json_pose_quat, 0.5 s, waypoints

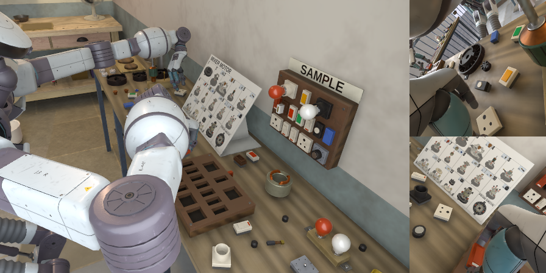R 635 -138 95, -2 2 -100, 97 22 -1, 24, tips 21 27 153, 22 89 154, 9 55 79. L 871 466 57, 20 -21 -96, 74 68 0, 35, tips 21 -19 153, 22 -96 155, 8 -54 93. Camera 314 -902 686, 39 74 -54, 90 -44 4
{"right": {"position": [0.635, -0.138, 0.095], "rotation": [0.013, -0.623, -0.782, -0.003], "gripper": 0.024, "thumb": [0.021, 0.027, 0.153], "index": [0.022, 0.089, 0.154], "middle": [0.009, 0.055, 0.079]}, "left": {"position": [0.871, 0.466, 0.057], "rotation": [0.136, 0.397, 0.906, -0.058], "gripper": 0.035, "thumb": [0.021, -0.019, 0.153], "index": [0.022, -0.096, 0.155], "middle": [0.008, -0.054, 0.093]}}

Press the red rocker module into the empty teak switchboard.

{"right": {"position": [0.646, -0.149, 0.076], "rotation": [0.007, -0.707, -0.708, 0.000], "gripper": 0.010, "thumb": [0.023, 0.041, 0.151], "index": [0.024, 0.075, 0.152]}, "left": {"gripper": 0.036, "thumb": [0.022, -0.019, 0.153], "index": [0.022, -0.096, 0.154]}}
